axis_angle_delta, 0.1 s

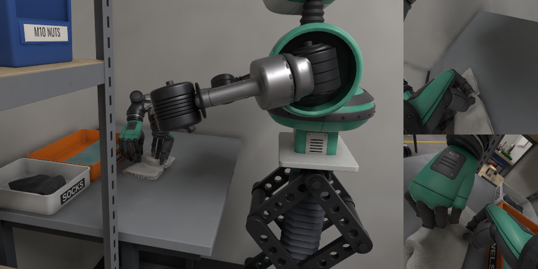R 548 -83 33, -13 -1 -99, -6 100 0, 5, tips 17 30 125, 21 49 125, 8 50 126, -12 47 122, -28 49 109. L 455 -91 35, 14 1 -99, -5 100 1, 3, tips 11 -37 124, 17 -55 124, 2 -55 126, -13 -51 122, -28 -51 110. Base. Camera 106 942 470, 20 -94 -29, -97 -22 5

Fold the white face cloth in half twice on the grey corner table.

right position: -0.5 0.7 2.9; rotation: 0.95 0.30 0.00 0.5; gripper: 0.0; thumb: 0.3 4.1 -1.9; index: -0.2 -2.2 -1.1; middle: -0.3 -1.3 -0.6; ring: 0.0 0.0 0.0; little: 0.0 0.1 0.0
left position: -0.6 0.8 3.1; rotation: 0.21 0.91 0.35 0.2; gripper: 0.0; thumb: 0.9 -3.7 -2.0; index: 0.3 1.7 -0.8; middle: 0.2 1.2 -0.6; ring: 0.0 0.1 -0.1; little: 0.0 0.0 0.0
base: 0.0 0.0 0.0
